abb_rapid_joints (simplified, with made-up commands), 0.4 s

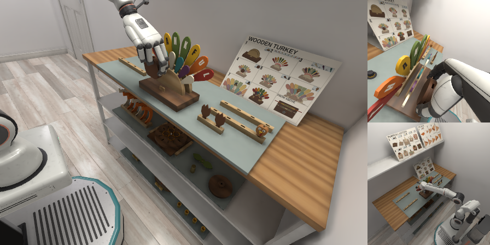R joints -21 8 93 -67 96 83, 610 57 1002, 16 3 -99, 16 -99 -1, 90, tips 24 9 177, 30 121 178, 6 121 178, -14 57 94, -31 56 85. Torso joints 364. Base. Camera 245 -550 1297, 54 54 -65, 78 -62 12
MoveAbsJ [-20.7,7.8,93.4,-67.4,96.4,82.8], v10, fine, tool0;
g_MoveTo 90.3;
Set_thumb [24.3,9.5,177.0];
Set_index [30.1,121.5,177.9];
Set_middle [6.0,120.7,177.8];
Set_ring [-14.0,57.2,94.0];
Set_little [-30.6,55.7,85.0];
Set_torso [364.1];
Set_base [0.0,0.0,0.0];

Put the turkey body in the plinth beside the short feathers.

MoveAbsJ [-14.8,6.9,96.0,-66.0,90.2,82.1], v150, fine, tool0;
g_MoveTo 75.8;
Set_thumb [23.7,29.3,176.5];
Set_index [30.0,114.7,177.7];
Set_middle [6.0,111.4,176.7];
Set_ring [-14.1,57.3,94.2];
Set_little [-30.4,55.7,85.0];
